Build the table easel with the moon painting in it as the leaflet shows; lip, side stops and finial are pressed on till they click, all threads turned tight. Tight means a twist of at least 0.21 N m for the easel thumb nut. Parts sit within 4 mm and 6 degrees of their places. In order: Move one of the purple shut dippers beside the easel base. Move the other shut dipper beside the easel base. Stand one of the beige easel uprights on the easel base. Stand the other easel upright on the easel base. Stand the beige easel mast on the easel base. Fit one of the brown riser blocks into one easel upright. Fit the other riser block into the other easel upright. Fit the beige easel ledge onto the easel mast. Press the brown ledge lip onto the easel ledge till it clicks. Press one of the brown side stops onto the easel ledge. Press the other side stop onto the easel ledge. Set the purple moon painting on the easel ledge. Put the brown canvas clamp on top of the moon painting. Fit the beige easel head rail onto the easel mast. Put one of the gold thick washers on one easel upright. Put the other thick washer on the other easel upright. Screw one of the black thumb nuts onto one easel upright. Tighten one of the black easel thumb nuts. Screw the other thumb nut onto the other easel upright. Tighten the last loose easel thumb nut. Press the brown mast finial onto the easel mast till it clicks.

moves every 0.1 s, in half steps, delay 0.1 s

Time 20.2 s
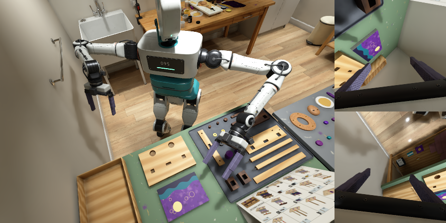C553 R395680387490594467596500471128e362628472 L541693302445546430552453429128e626639402

Re502500501 L512564510565450519500e486506467
L513524506550460509500e488498468
L528514508546462502500e489496472
L544518514545458500500e490494475
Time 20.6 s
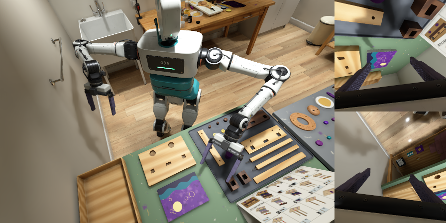C553 R395681387490594467596500471128e362629472 L545702305463571440579489439128e623640396

L555518521545458497500e491490479
L559516530544460495500e493488483
L557510538542462494500e495490488
L550502543539464494500e495488485
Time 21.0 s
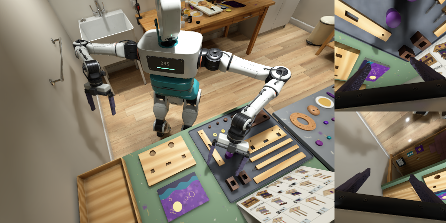C553 R395680387490594467596500471128e362629472 L557705311482589458594503466128e622637392

L544498546536466495500e495488488
L539492547534470495500e496490489
L532488546531474495500e496490489
Re502498501 L527486542526478494500e495488490
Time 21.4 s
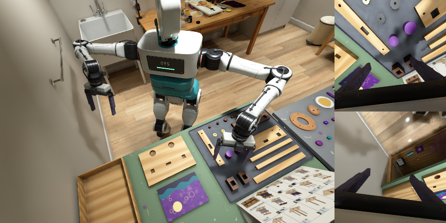C553 R395681387490594467596500471128e362629472 L565704320492597477599505488128e621636391

L521486540524482494500e495488493
L520484535521486494500e497492495
L516484530517488496500e497492497
L510488525513490498500
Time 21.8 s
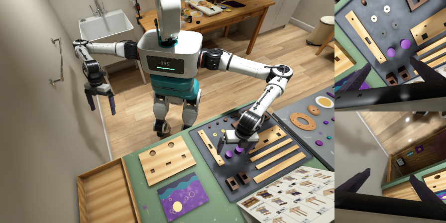C553 R395681387490594467596500471128e362628472 L570700329499600494600502503128e620633390

L507490517510494498500
L505494510507496498500
L502498504
hold
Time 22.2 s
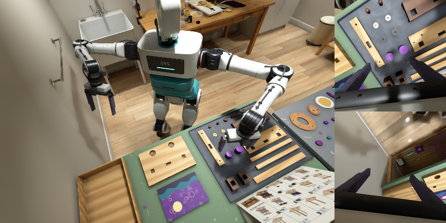C553 R395681387490594467596500471128e362628472 L572699332500600500600500506128e620632389

hold
R487500502 L500508500500500500460
R472500508500500500460 L500520500500500500460
R447500515500500500460 L500534503500500500460
R426498521500500500460 L500542503
